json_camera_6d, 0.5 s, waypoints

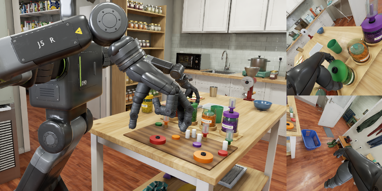R 31 59 497, -3 98 22, 100 3 1, 91, tips 15 -6 124, 24 100 125, 6 100 125, -10 41 66, -21 39 60. L 290 48 1431, -3 98 20, -90 6 -44, 73, tips 14 -4 125, 23 -92 126, 5 -91 125, -10 -43 56, -22 -42 51. Base. Camera 480, 3 -98 -21
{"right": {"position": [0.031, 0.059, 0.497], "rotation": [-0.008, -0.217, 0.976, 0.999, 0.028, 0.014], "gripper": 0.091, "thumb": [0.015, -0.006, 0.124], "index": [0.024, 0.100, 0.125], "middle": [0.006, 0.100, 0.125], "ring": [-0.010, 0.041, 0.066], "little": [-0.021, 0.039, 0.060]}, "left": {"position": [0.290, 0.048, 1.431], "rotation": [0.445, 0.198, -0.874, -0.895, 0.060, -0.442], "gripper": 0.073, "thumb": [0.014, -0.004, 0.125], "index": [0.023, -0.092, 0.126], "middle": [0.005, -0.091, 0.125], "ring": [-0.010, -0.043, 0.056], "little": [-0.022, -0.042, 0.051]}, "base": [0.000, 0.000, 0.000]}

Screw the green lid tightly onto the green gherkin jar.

{"right": {"position": [0.031, 0.059, 0.498], "rotation": [-0.008, -0.217, 0.976, 0.999, 0.029, 0.014], "gripper": 0.091, "thumb": [0.015, -0.006, 0.125], "index": [0.024, 0.100, 0.125], "middle": [0.006, 0.100, 0.125], "ring": [-0.010, 0.041, 0.066], "little": [-0.021, 0.039, 0.060]}, "left": {"position": [0.290, 0.052, 1.429], "rotation": [-0.395, 0.114, -0.912, -0.916, -0.121, 0.382], "gripper": 0.058, "thumb": [0.017, -0.038, 0.120], "index": [0.022, -0.075, 0.126], "middle": [0.006, -0.076, 0.123], "ring": [-0.010, -0.043, 0.056], "little": [-0.021, -0.042, 0.051]}, "base": [0.000, 0.000, 0.000]}
